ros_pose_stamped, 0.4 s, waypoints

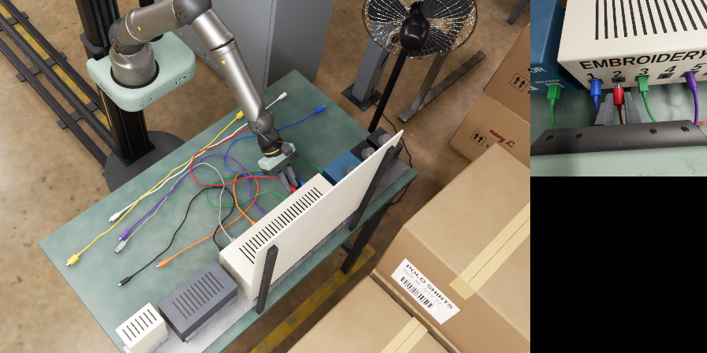R 727 78 960, 67 0 -74, 0 -100 0, 16. Camera 1180 -584 2336, -33 39 -86, 68 73 7
pose: {position: {x: 0.7274, y: 0.0783, z: 0.9599}, orientation: {x: 0.933, y: -0.002, z: 0.361, w: 0.000}}
gripper: {position: 0.0164}

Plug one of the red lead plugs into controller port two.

pose: {position: {x: 0.7304, y: 0.0768, z: 0.9572}, orientation: {x: 0.932, y: -0.002, z: 0.362, w: -0.001}}
gripper: {position: 0.0000}
